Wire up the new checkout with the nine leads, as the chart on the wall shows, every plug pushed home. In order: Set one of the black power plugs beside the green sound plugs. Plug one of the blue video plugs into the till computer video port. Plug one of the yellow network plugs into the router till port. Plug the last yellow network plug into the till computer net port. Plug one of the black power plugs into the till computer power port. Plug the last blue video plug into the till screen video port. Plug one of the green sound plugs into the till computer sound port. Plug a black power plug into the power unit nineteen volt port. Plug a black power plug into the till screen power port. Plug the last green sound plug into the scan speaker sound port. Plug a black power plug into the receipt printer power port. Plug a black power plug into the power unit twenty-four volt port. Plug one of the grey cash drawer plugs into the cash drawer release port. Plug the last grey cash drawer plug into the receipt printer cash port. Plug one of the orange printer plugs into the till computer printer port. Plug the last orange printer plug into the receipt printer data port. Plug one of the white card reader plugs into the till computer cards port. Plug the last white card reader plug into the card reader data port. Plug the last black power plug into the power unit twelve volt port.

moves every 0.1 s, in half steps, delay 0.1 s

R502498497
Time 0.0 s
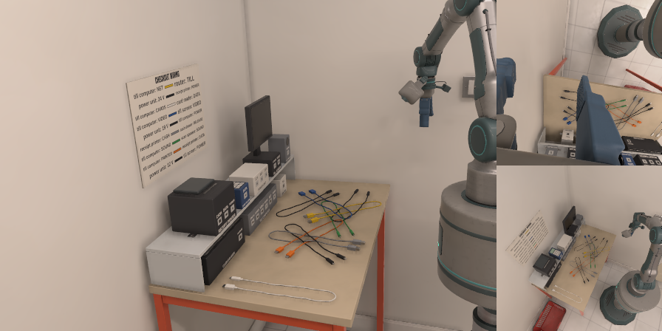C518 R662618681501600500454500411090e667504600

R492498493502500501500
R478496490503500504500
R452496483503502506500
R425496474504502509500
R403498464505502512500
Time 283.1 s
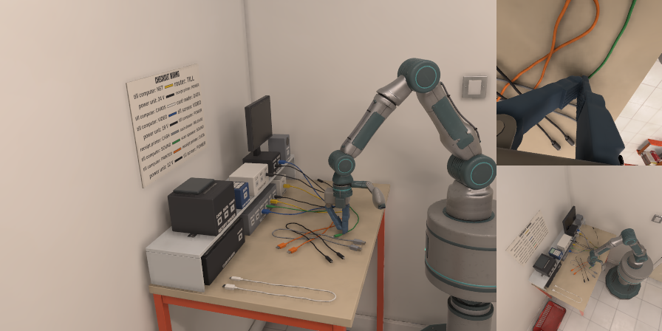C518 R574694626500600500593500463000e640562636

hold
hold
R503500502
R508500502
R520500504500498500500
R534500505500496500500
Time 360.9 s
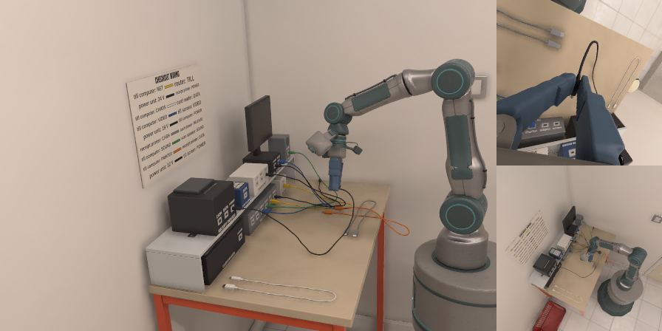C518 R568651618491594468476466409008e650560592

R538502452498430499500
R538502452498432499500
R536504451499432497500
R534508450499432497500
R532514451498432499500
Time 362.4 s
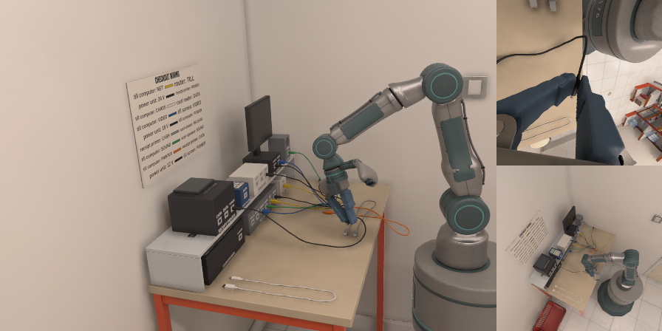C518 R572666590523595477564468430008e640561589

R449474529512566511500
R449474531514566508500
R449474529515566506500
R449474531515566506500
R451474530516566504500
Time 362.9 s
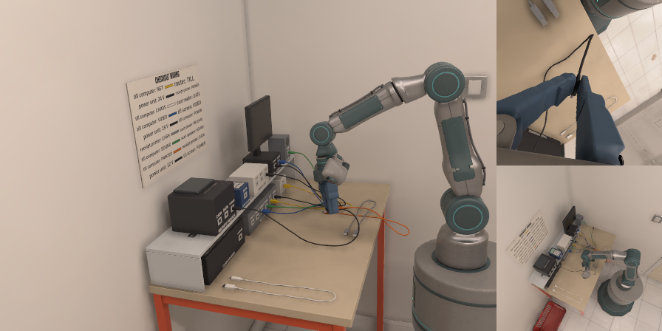C518 R557659599502599483507483402008e642561590

R453474531515564502500
R459478525513556501500
R471488516513542501500
R499508490512504500500
R526526466507468499500
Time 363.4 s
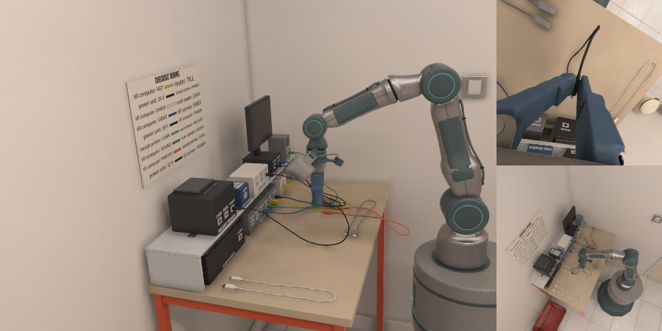C518 R550657602499600493475493403008e639561590

R544538454504444500500
R551540450502436501500
R553540449500432500500
R553540449498432499500
R553540449498432499500
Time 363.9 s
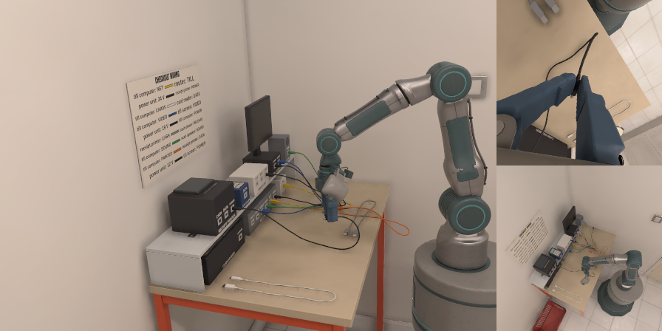C518 R562668589502600496531496405008e645560587

R553540449498434499500
R553540449498434499500
R552542447498432499500
R549552436498430499500
R544560424498430499500
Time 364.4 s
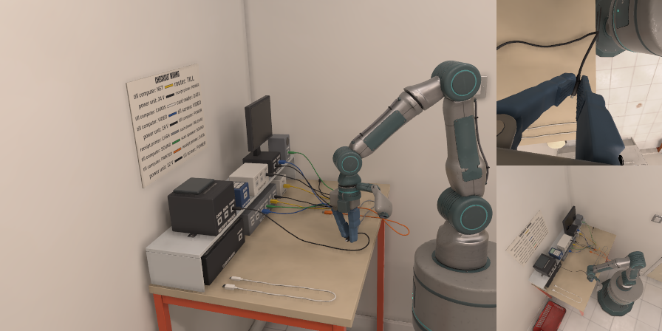C518 R575680575505600498581495441008e648560584

R527552419498450499500
R508538420498472499500
R492526424497490501500
R487518433497498501500
R489510450
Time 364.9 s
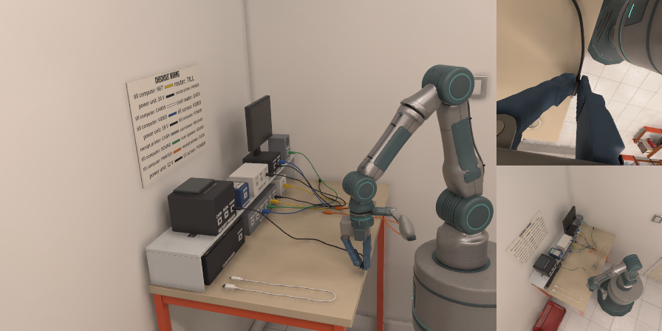C518 R576691554505600500593495465008e639562578

R492506468
hold
hold
R502496501
hold
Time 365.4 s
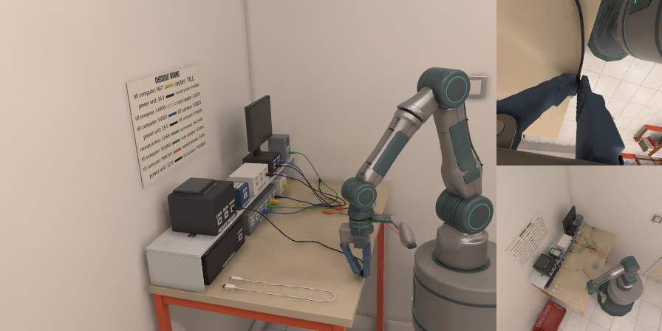C518 R575692551505600499593495464008e637562576

hold
R502502501
R502506501
R502514501
R502516501
R502514501
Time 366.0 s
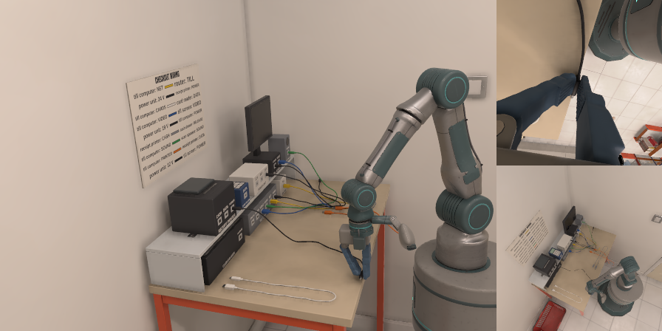C518 R575694551505600498593494464008e635563576

R501508503
R498504503
R496500503
R496500503
hold
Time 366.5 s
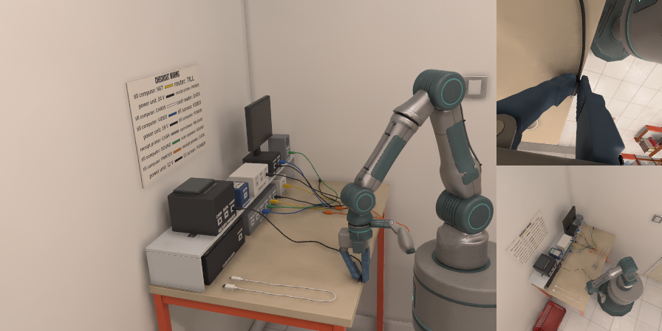C518 R574696551505600498593494464008e633563575

hold
R499500502500500500507
hold
hold
hold
R502500505
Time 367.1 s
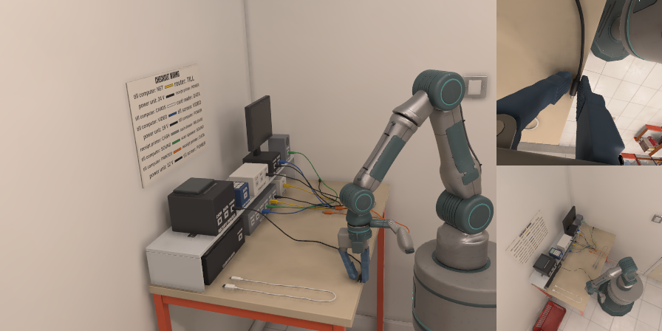C518 R574696551506600498593494464015e633563575

R504504509
R505506512
hold
R503500504
hold
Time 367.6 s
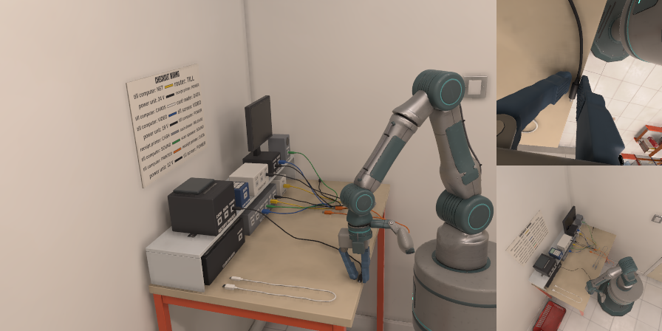C518 R575697553506600498593494464015e633563576

hold
R503498506
R504498509502500501497
R502502508
R503504504
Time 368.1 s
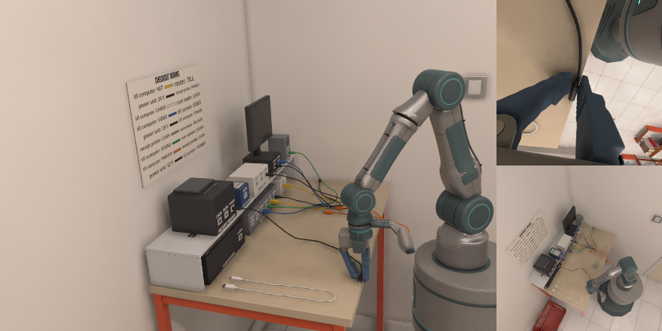C518 R575697553505600499593494464012e633563576

hold
R502502501499500502488
hold
R501502503500500500500
hold
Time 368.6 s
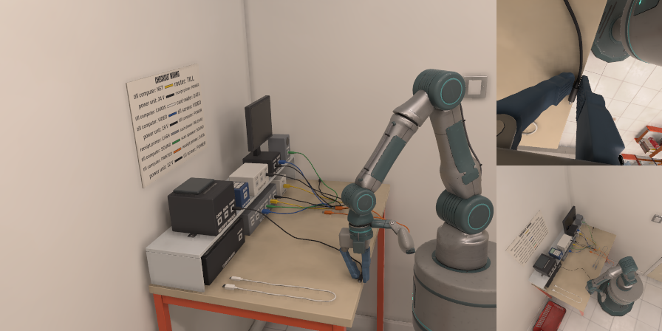C518 R575697554505600498593494464010e633563576

hold
hold
R502492501
R501480503
R498460508500502500500
R492444518500508500500
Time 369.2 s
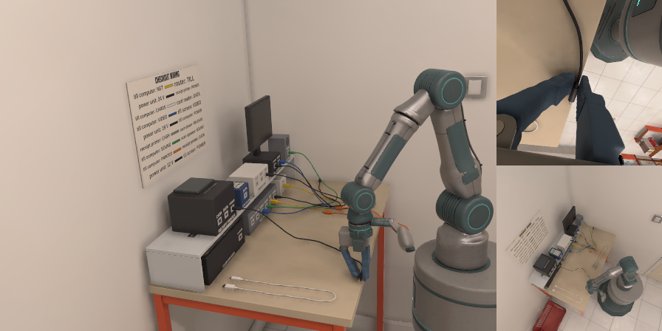C518 R575694554505600498593495463010e636562577

R483436539500518500500
R470434561500526500500
R461436583500536500500
R455440598503542499500
R452442604503544499500
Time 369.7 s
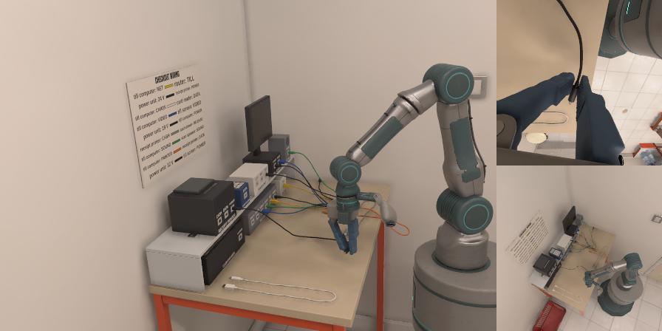C518 R567677571505600496580494441010e642561583

R450442603503544499500
R450442603503544502500
R450440603503544502500
R452440604502544501500
R452442604503544499500
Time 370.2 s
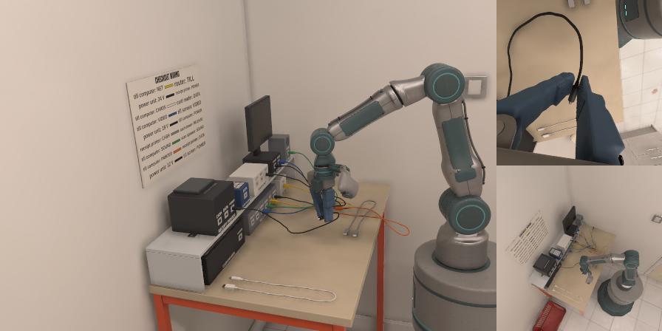C518 R553662598503600495551494414010e638561589

R449446604503544499500
R449452604503544499500
R447464608502544501500
R446476610502546501500
R445490611502546501500
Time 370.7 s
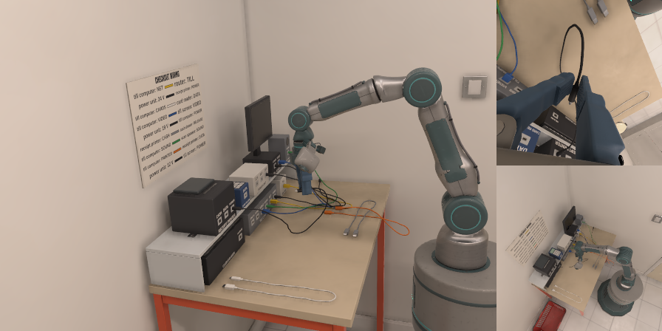C518 R538651629501600494508494401010e626566598

R443498615502548501500
R437502621502550501500
R436506624502550501500
R440518608503542502500
R449526584503530502500
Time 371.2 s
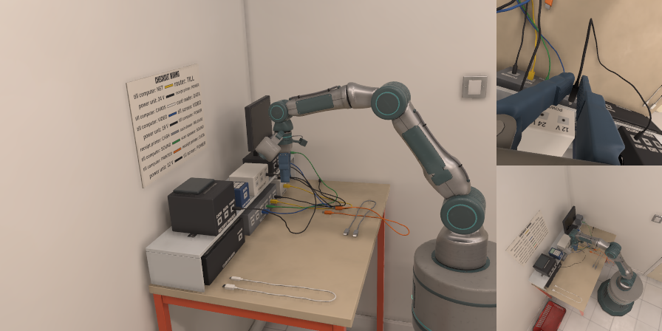C518 R524653656499600494470494405010e608579615

R467524548503516502500
R484516521502506501500
R495506502
hold
R501500498
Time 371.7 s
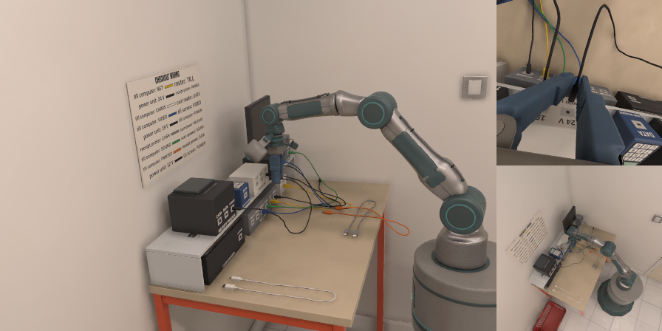C518 R519657663498600495463495407010e603584619

hold
hold
hold
R496496500
R492496502
R485496506500498500500
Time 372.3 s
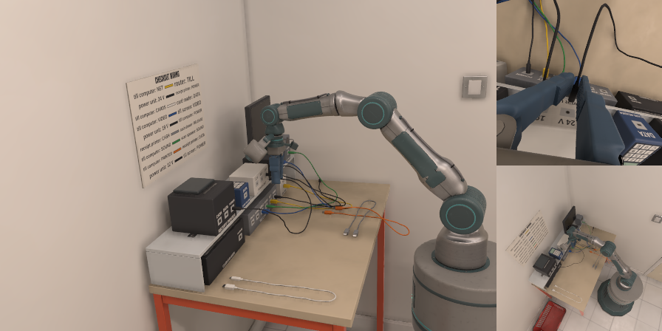C518 R518657664498600495464495407010e602585619

R482498508500496500500
R483500506
R489502503
R496502500
R496500500
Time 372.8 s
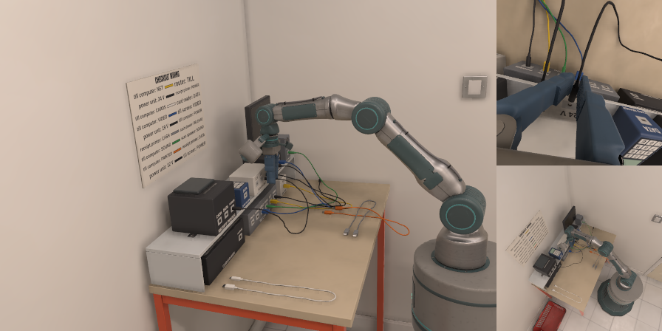C518 R515657665499600495465495406010e598589621

hold
R497498501
R497498501
R496498500
hold
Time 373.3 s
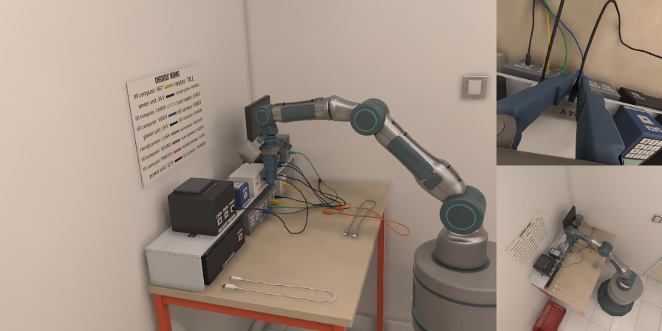C518 R514657665499600495465495406010e597590622

hold
hold
R496498500
R493498501
R489498503
R486498504
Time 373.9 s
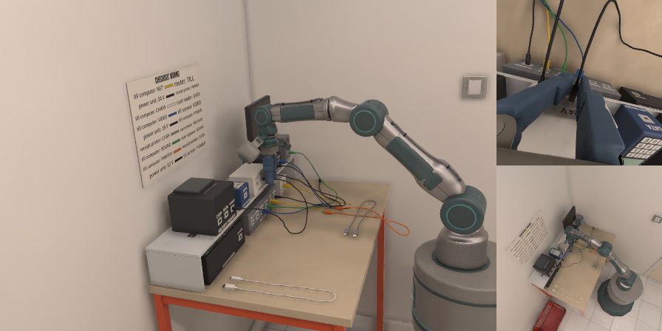C518 R513657666499600495465495407010e596591622

R486498504
R486498504
R494498499
R497498498
hold
